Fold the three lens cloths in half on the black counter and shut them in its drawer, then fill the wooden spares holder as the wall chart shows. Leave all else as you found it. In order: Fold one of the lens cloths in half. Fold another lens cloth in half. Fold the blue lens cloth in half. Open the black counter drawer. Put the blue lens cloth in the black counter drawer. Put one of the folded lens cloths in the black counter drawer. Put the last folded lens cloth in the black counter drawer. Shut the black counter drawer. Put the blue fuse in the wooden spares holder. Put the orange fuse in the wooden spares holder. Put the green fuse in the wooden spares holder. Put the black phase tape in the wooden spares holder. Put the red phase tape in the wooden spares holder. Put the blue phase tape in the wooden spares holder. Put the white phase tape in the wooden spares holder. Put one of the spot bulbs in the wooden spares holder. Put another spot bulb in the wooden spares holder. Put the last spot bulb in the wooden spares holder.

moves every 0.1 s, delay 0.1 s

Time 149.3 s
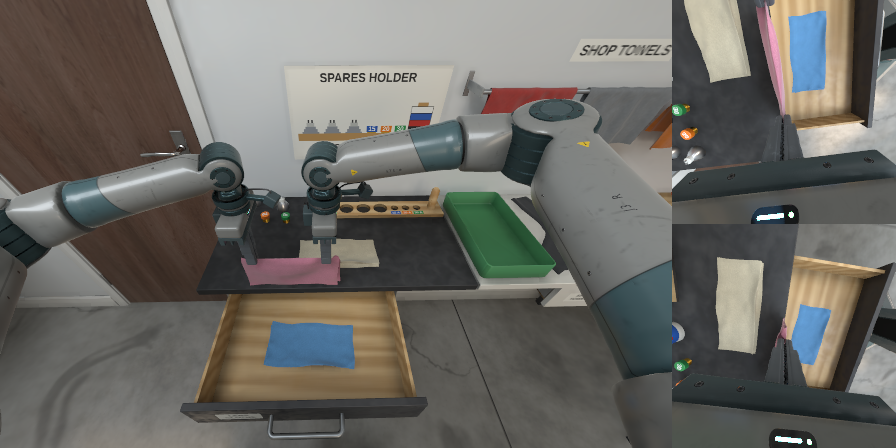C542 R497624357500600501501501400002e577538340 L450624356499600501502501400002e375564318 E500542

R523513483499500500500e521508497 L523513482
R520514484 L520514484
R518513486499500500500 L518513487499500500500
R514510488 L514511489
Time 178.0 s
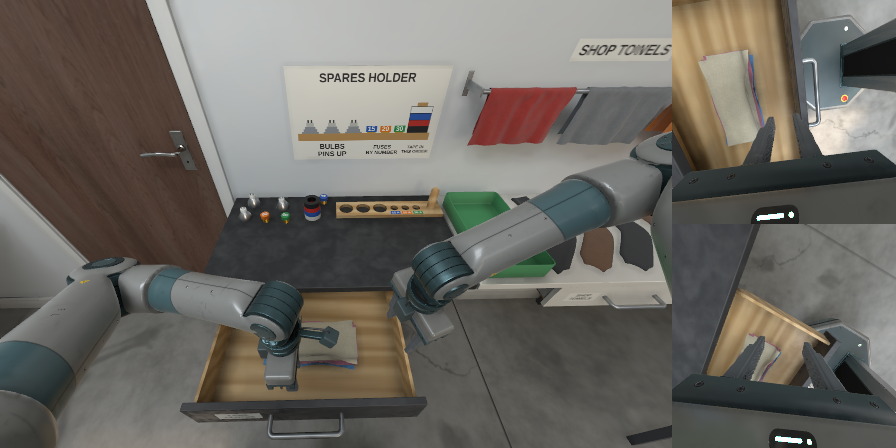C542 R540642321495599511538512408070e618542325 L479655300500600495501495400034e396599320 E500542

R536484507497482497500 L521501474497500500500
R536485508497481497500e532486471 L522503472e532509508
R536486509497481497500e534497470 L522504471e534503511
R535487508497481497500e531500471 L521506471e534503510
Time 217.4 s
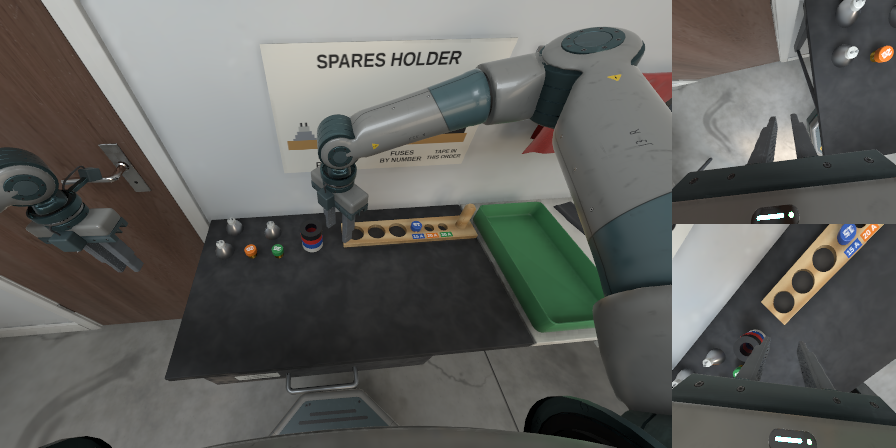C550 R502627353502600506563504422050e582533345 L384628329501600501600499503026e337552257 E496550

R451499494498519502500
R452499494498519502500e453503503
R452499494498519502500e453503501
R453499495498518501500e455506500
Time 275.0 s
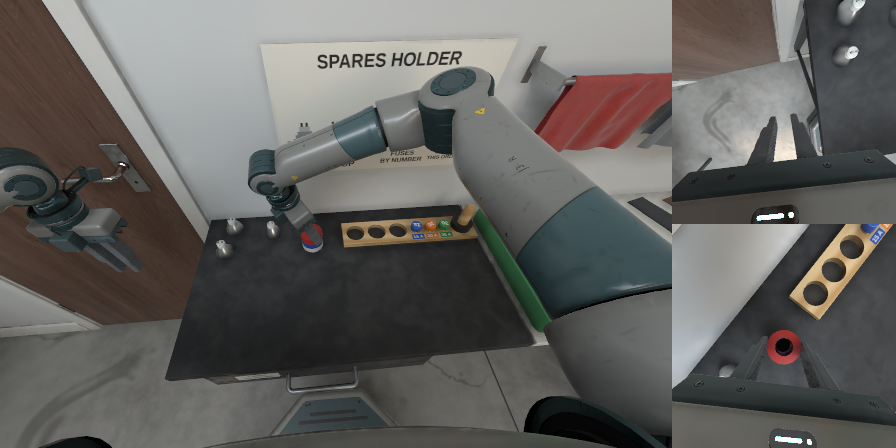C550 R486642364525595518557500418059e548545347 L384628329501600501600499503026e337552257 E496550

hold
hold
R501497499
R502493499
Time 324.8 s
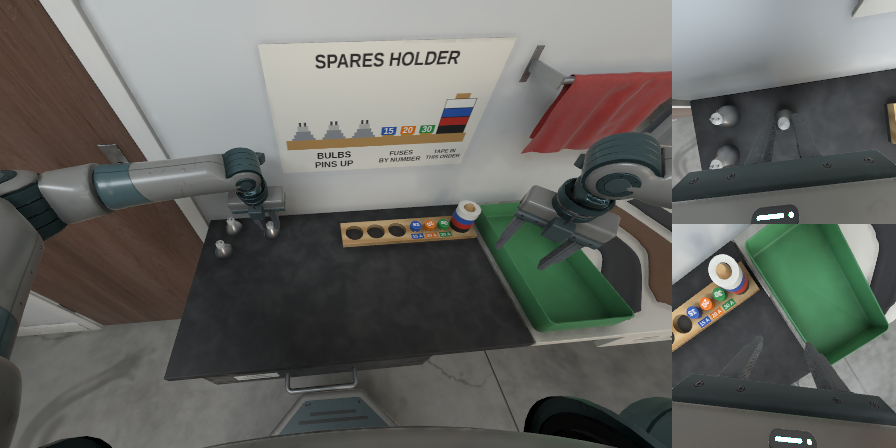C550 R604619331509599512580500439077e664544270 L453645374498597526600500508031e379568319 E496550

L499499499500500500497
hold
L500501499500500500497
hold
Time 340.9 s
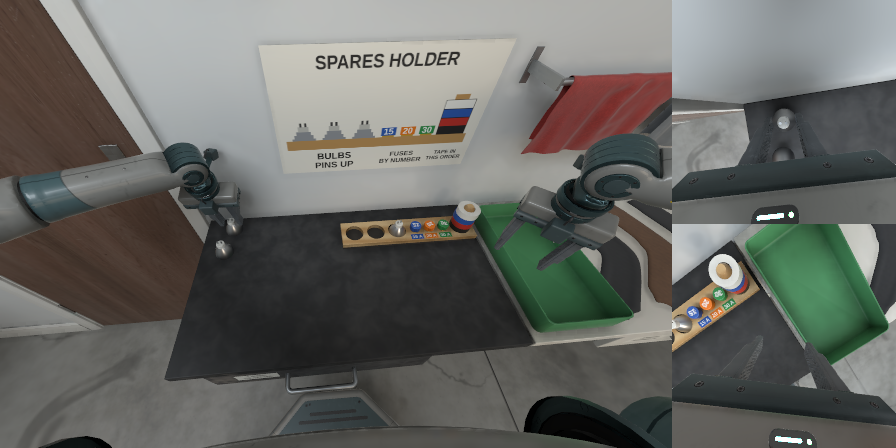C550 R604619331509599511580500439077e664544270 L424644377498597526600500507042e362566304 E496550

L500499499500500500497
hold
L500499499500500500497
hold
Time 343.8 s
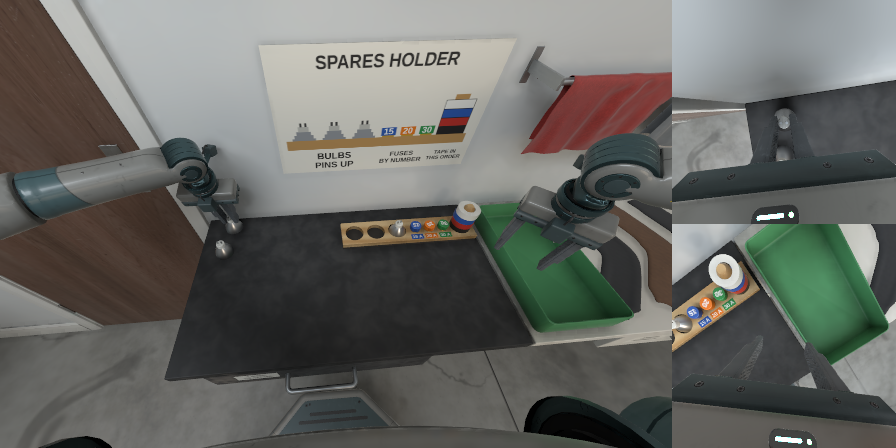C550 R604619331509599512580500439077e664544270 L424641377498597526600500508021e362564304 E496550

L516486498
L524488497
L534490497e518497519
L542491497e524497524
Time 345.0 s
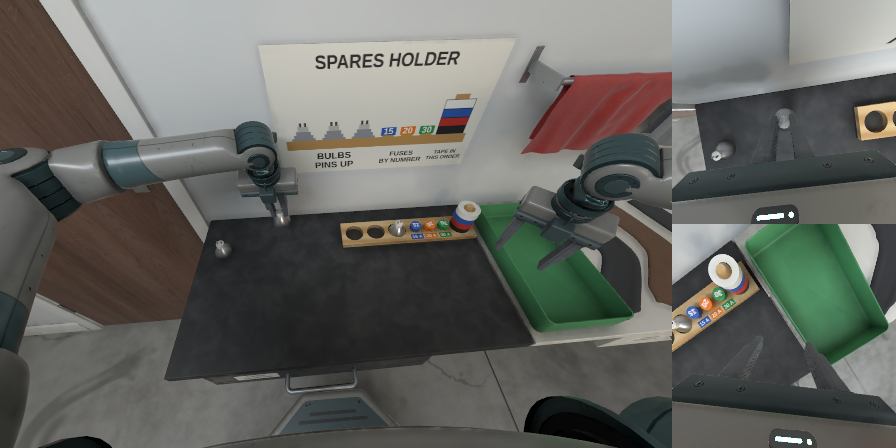C550 R604619331509599511580500439077e664544270 L465632375498597525600501508021e388563325 E496550

L552499495
L551499495501500499497e545501518
L550499495
L550498495
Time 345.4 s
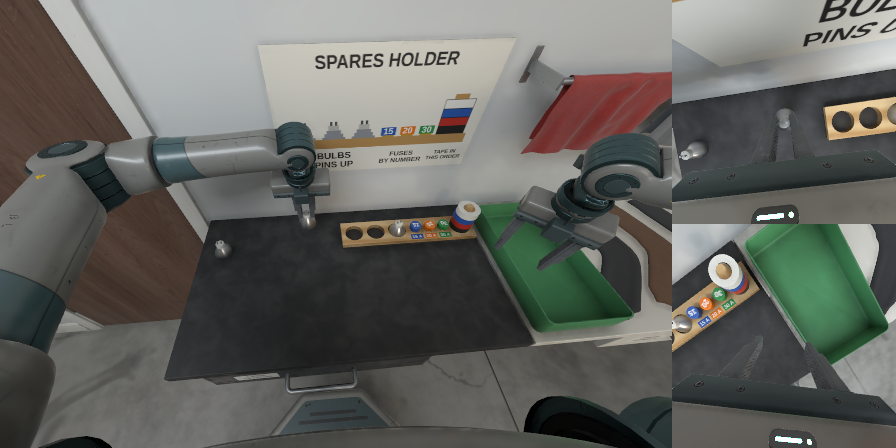C550 R604619331509599511580500439077e664544270 L483632374497597525600501508021e403564332 E496550

L550499494
L550499494
L550500495
L549500495e550500508
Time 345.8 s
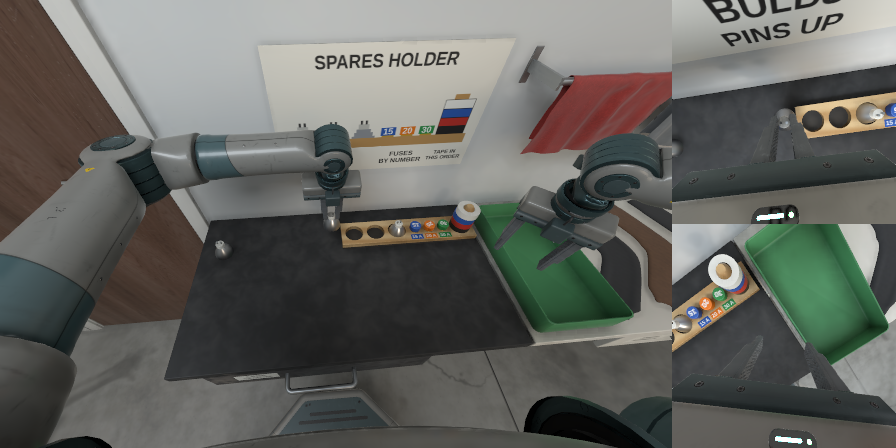C550 R604619331509599512580500439077e663544270 L500632372498597526600500508021e419565337 E496550

L548500496
L546499496
L542500497
L537500498
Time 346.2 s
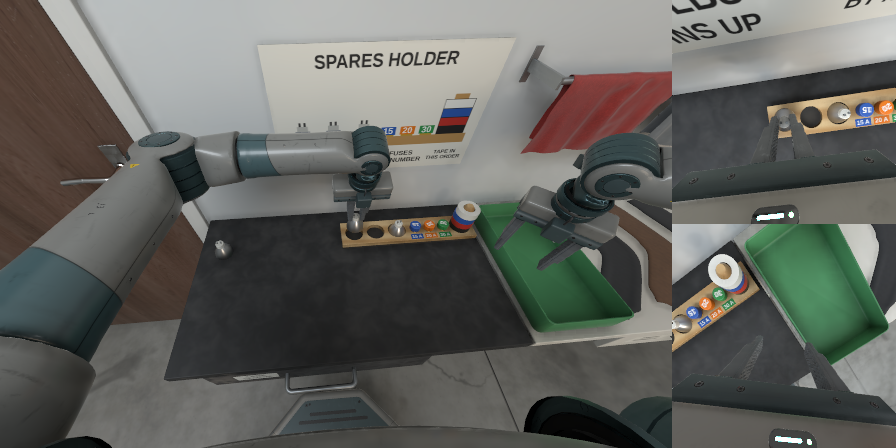C550 R604619331509599511580500439077e663544270 L517632371498597526600500508021e435565339 E496550

L529502499
L522504500
L515505500
L509504499
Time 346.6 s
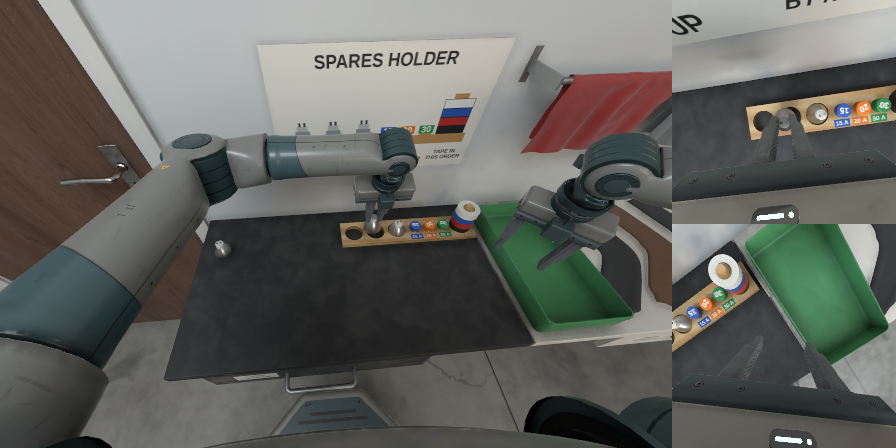C550 R603619331509599512580500439077e663544270 L528633371498597526600500508021e446566339 E496550

L504502499
hold
L500499499
hold
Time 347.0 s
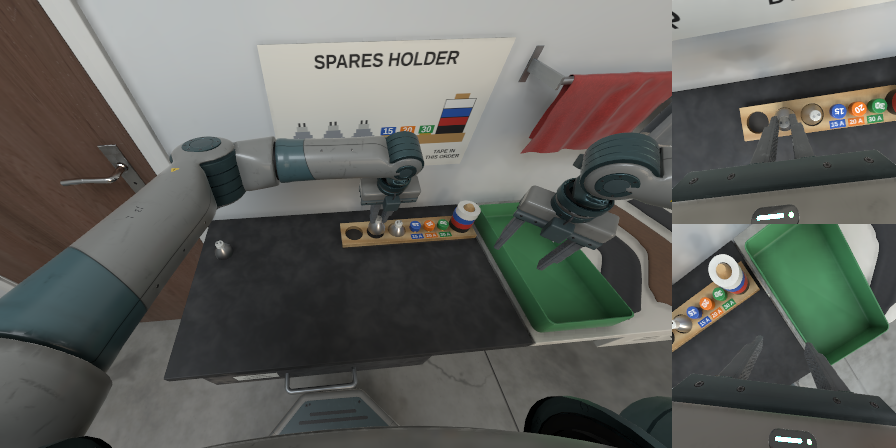C550 R603619331509599512580500439077e663544270 L531634371498597526600500508021e448567339 E496550

hold
L499501499
L499504500
L499507500
L499507500
hold
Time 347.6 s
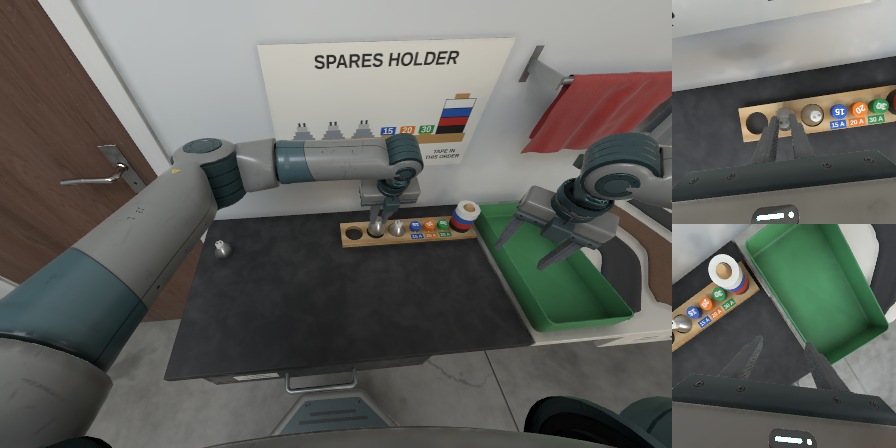C550 R603619331509599512580500439077e663544270 L531636371498597526600500508021e448568339 E496550

hold
hold
L499499499
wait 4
L499501499
L499503499
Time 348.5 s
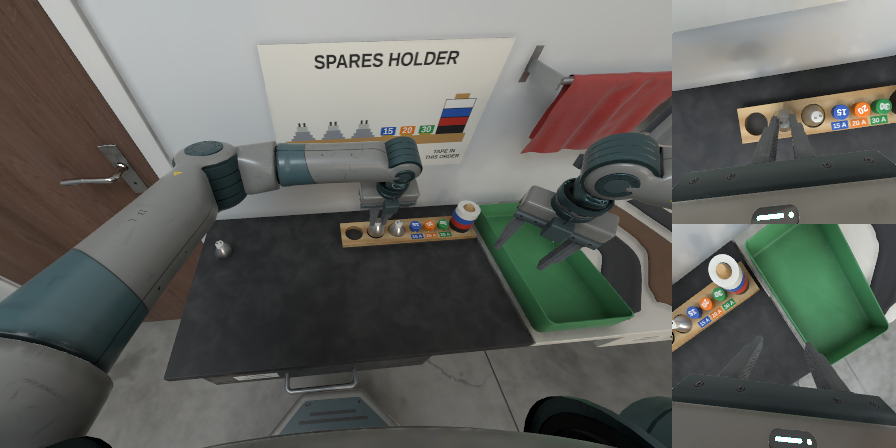C550 R603619331509599512580500439077e663544270 L531637372498597526600500508021e448568338 E496550

L499504499
L499504500
L499504499
L499504499
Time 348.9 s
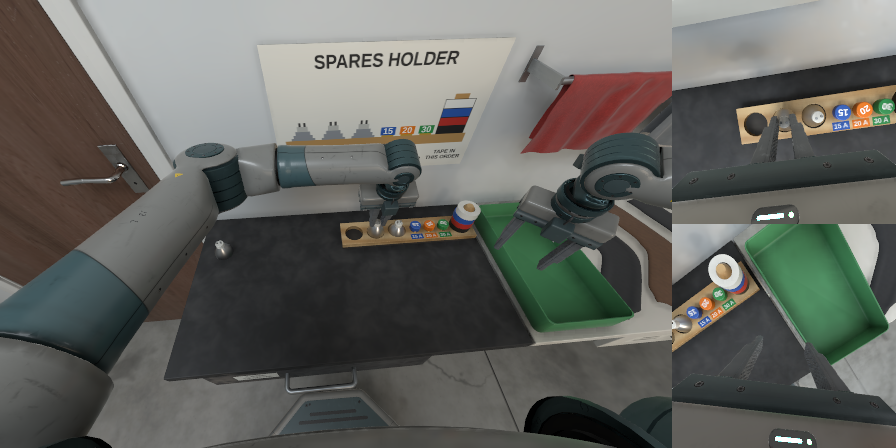C550 R603619331509599512580500439077e663544270 L531639372498597526600500508021e448569338 E496550

L500504499
L499504499
L499505499
L499505499
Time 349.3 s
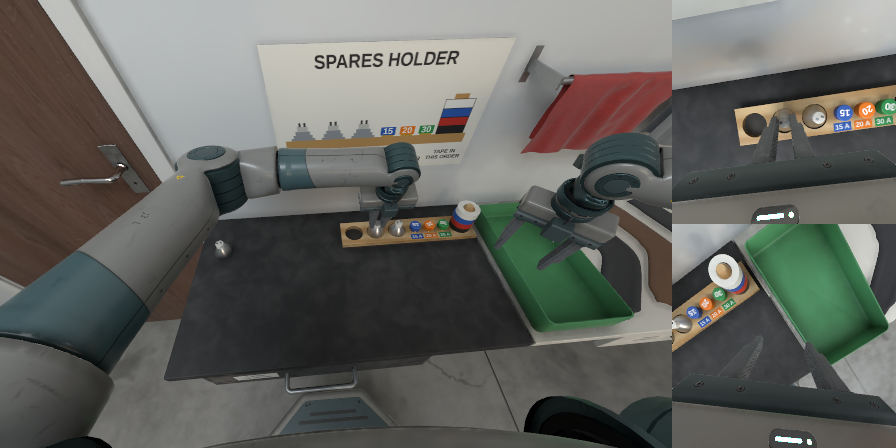C550 R603619331509599512580500439077e663544270 L531641372498597526600500508021e449570338 E496550

L499505499e504500500
L499499499e503500500
Le502500500
hold
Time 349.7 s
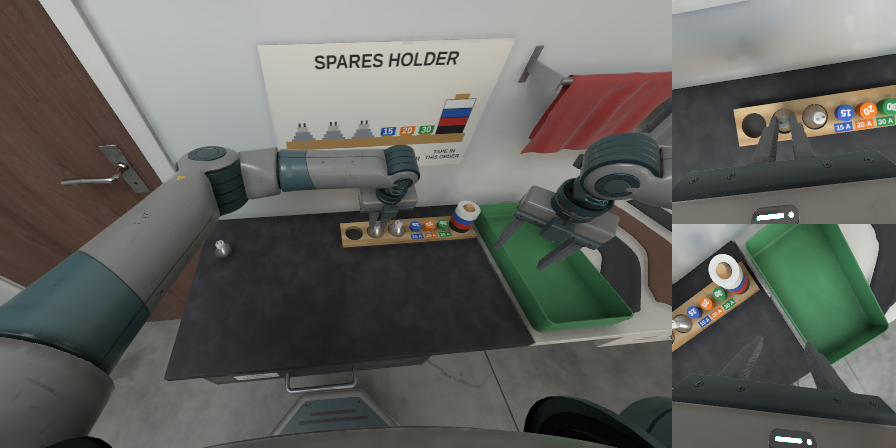C550 R603619331509599512580500439077e663544271 L531641372498596526600500508021e449571338 E496550

hold
hold
hold
L499499499500500500521
hold
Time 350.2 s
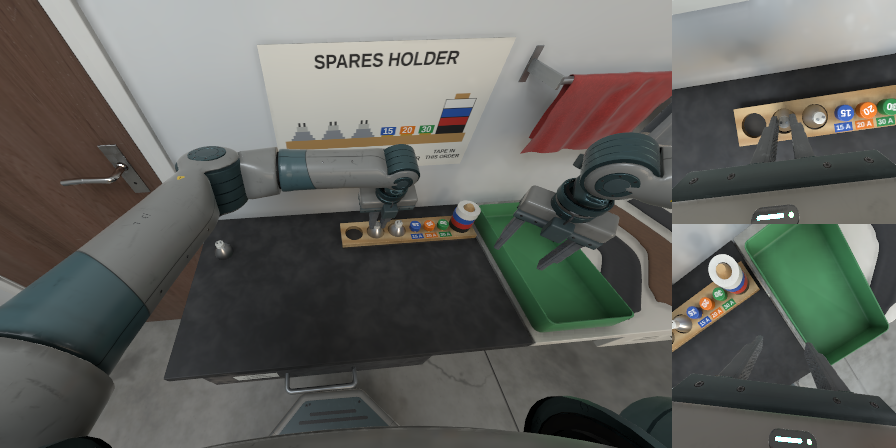C550 R603619331509599512580500439077e663544270 L531641372498597526600500508021e448571338 E496550

hold
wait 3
L499496499
L499492499
L499485498
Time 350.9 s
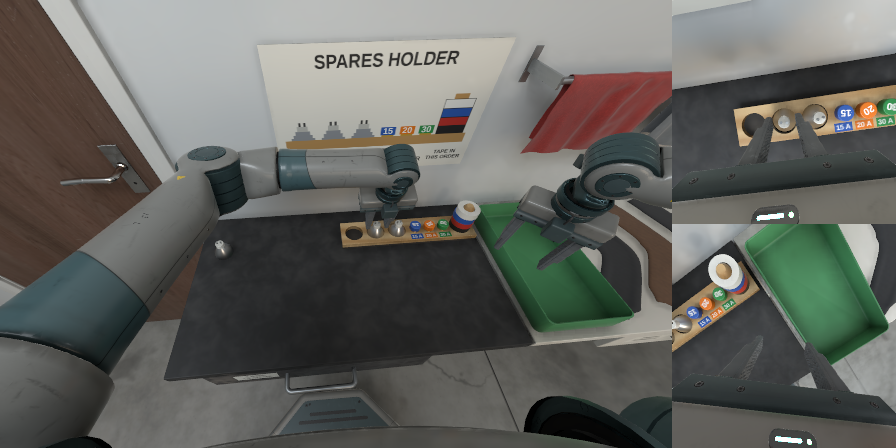C550 R603619331509599512580500439077e663544270 L531641372498597526600500508042e449571338 E496550

L499479498
L498477497
L496479497
L491485496499500501500
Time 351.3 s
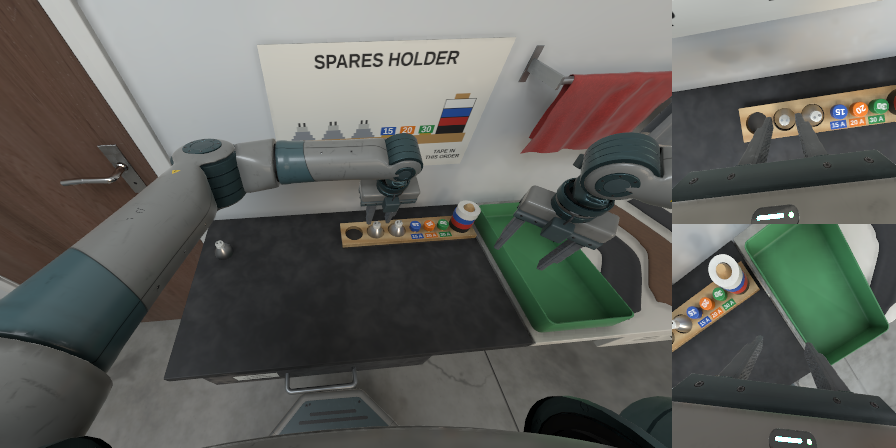C550 R603619331509599512580500439077e663544270 L531635371498597526600500508042e448568339 E496550

L485490495
L475494494
L466496494500500500500
L457497492
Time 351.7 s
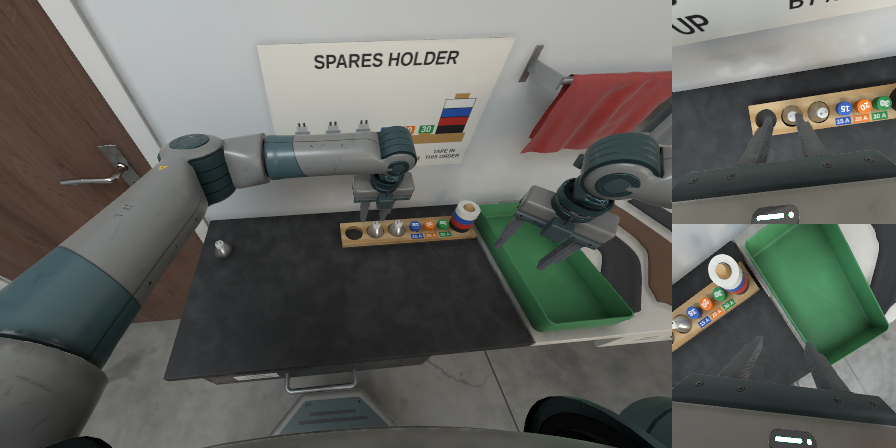C550 R603619331508599512580500439077e663544270 L525631370497597525600501508042e444566339 E496550

L451497492
L445497491e447498495
L441498491e443498492
L438498491e441497489
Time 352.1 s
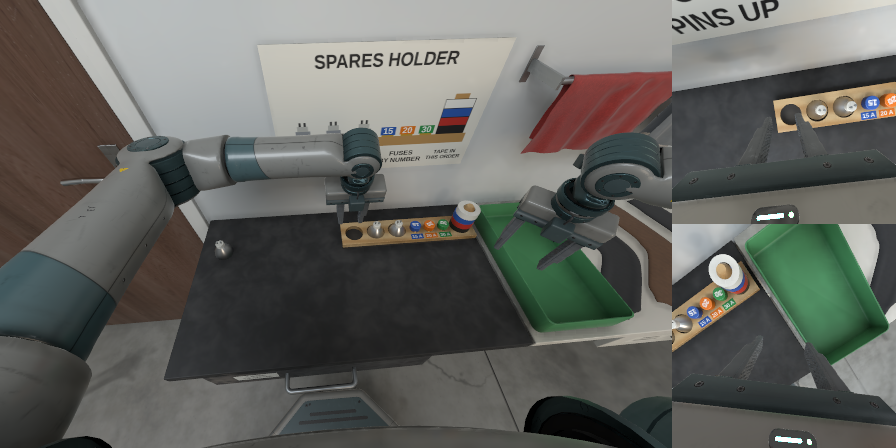C550 R603619331508599512580500439077e663544270 L508631368498597526600500508042e428566338 E496550

L437498490e442498486
L438498491e442498483
L440499491e445498481
L444499491e449497480
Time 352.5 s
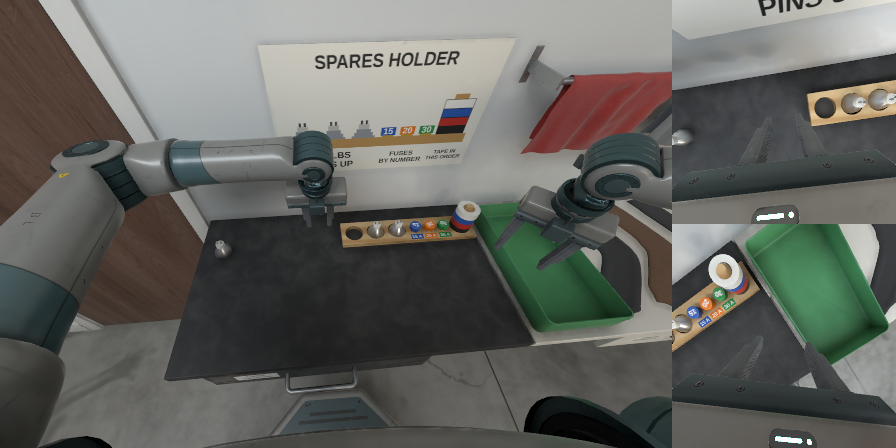C550 R604619331508599512580500439077e664544270 L488630365498597526600500508042e408565334 E496550

L446499491
L448499492
L449500492
L449501492
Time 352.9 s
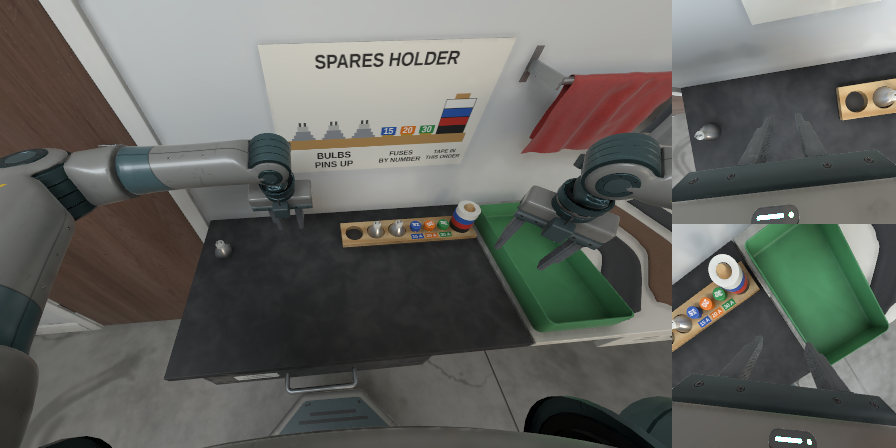C550 R604619331508599512580500439077e664544270 L470630362498597526600500508042e390564327 E496550

L449501492
L449501492e459495470
L449502492
L449502492
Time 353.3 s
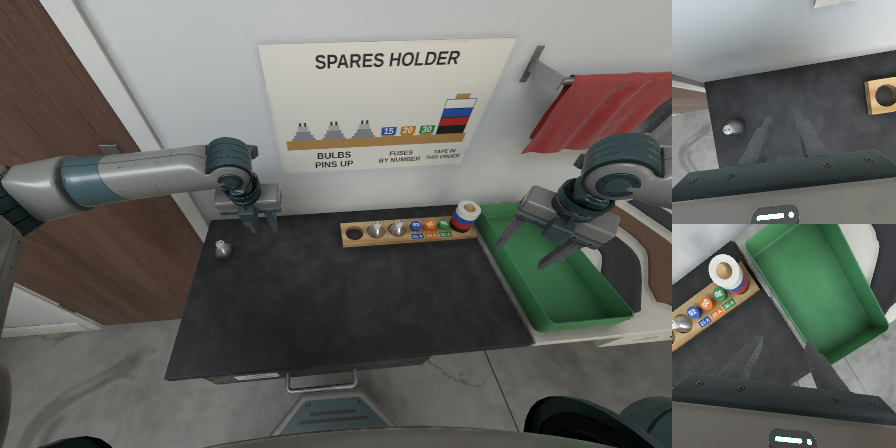C550 R604619331508599512580500439077e664544270 L453631360498597526600500508042e375564317 E496550

L450503492
L452503493
L455504494
L460504496
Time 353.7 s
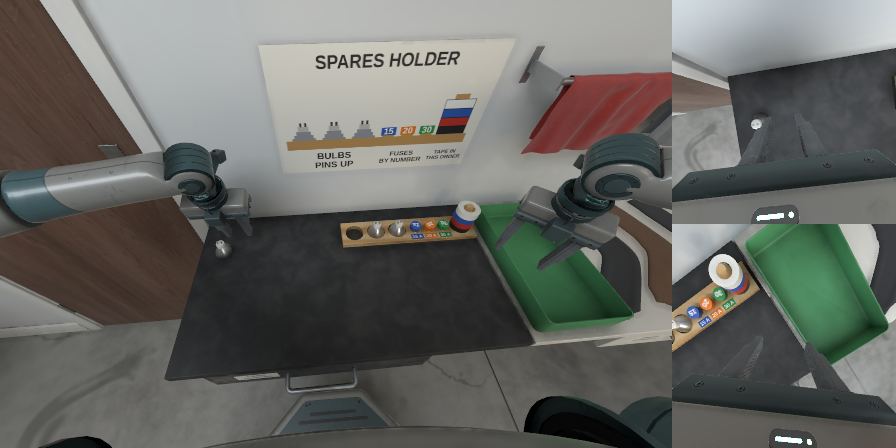C550 R604619331508599512580500439077e664544270 L436632358498597525600500508042e362563305 E496550

L466505497
L473507498e485498481
L479509498e490500486
L485508498e494501491
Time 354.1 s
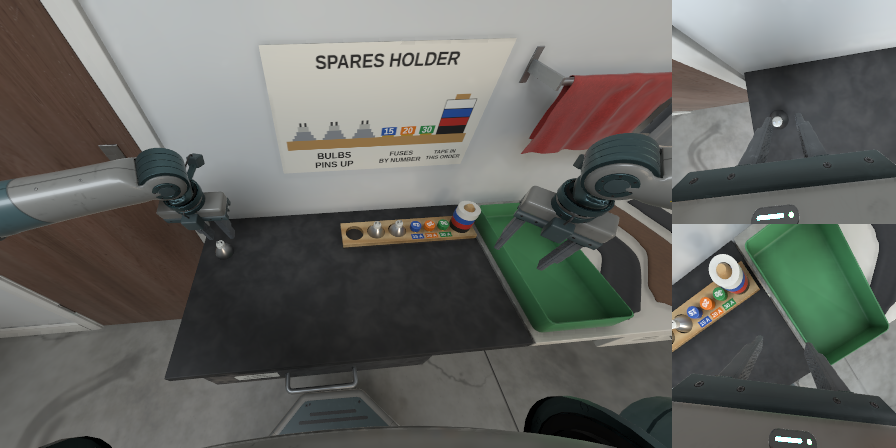C550 R604619331509599512580500439077e664544270 L425634357498597525600500508042e355562296 E496550

L491506499e495500494
L495503499e498502497
Le500500500
hold
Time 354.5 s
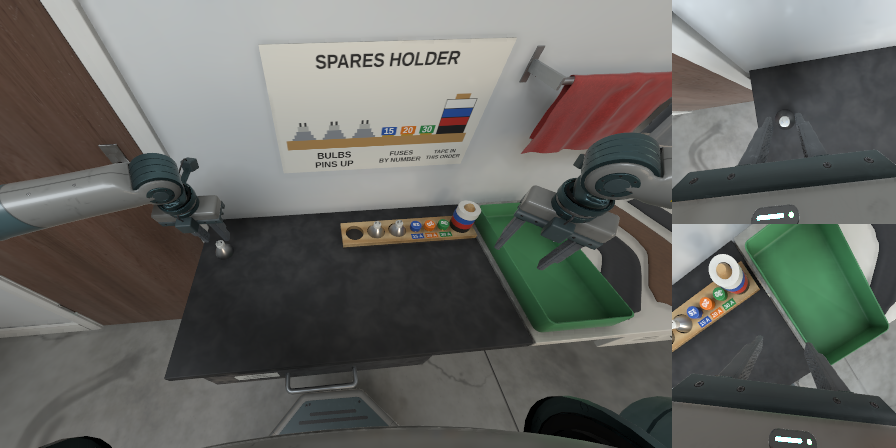C550 R604619331509599512580500439077e664544270 L422637357498597525600500508042e353562293 E496550

hold
hold
L500501499
L500503498
L500507498
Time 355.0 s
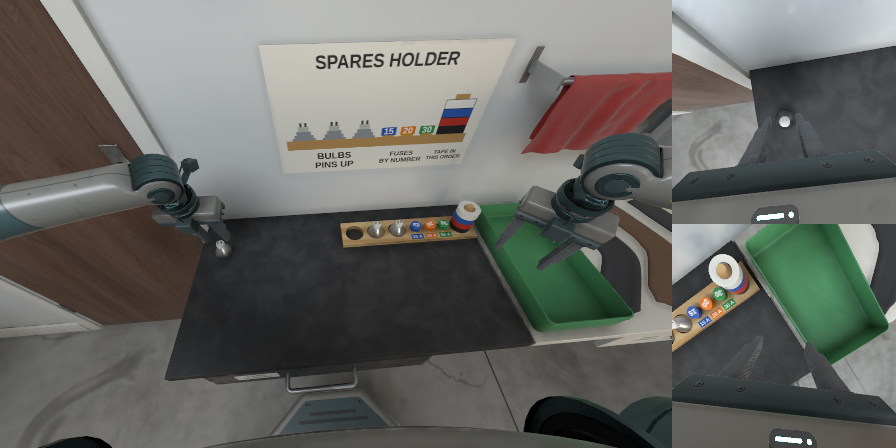C550 R604619331509599512580500439077e664544270 L422637357498597525600500508042e353562293 E496550

L500509498
L500510498
L500510498
L500510498501500499500
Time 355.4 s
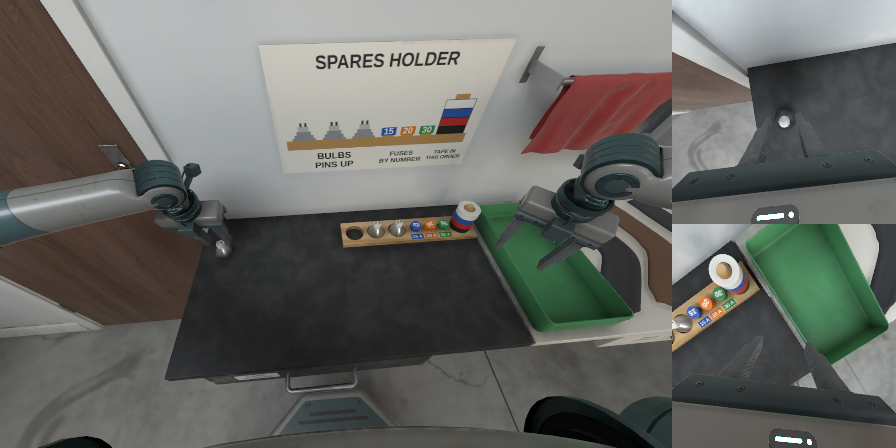C550 R604619331509599512580500439077e664544270 L422640357498597525600500508042e353564293 E496550

L500510498
L500508498
L500506499
hold
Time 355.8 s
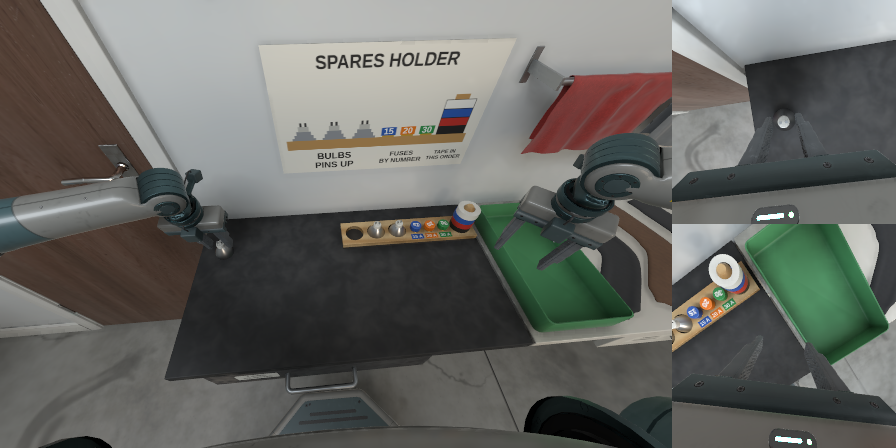C550 R604619331509599512580500439077e664544270 L422644356498597526600500508042e353566292 E496550

hold
hold
hold
L499500499500500500497
hold
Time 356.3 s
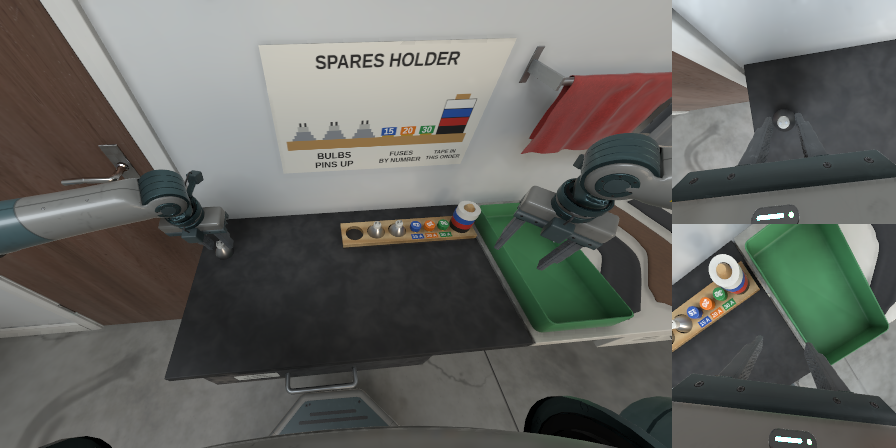C550 R604619331509599512580500439077e664544270 L422644357498597526600500508042e353566292 E496550

L499500499500500500497
L500499499
L500499499500500500497
hold
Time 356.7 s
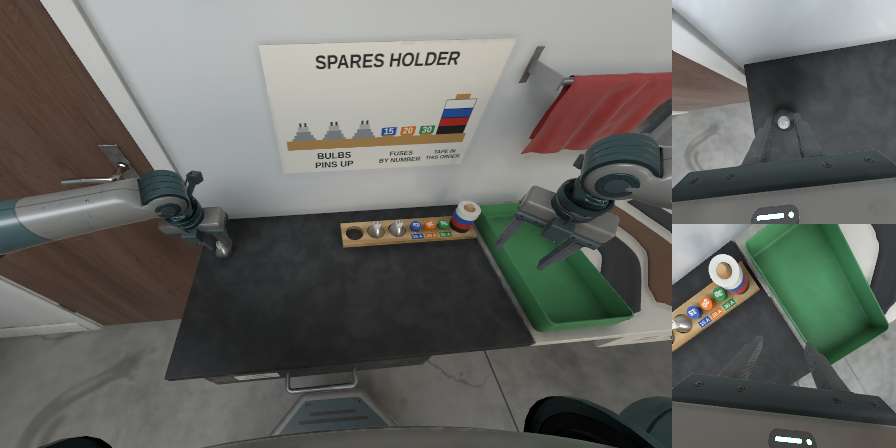C550 R604619331509599512580500439077e664544270 L422644357498597526600500508033e353566292 E496550

L500499499500500500497
hold
L500499499500500500497
hold
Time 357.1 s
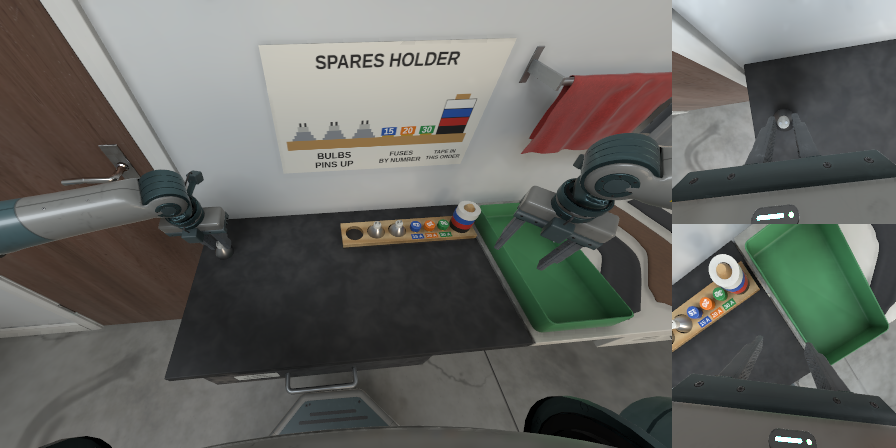C550 R604619331509599512580500439077e664544270 L422644356498597526600500508027e353566292 E496550

L500499499500500500497
hold
L499499499501500500497
hold
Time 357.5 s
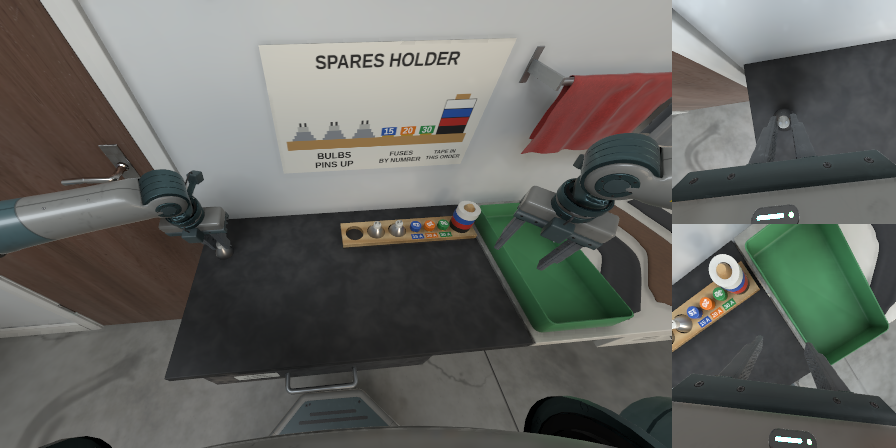C550 R604619331509599512580500439077e664544270 L422644356498597526600500508022e353566292 E496550

L499500499500500500497
L500500499
L500500499500500500497
L500500499500500500497
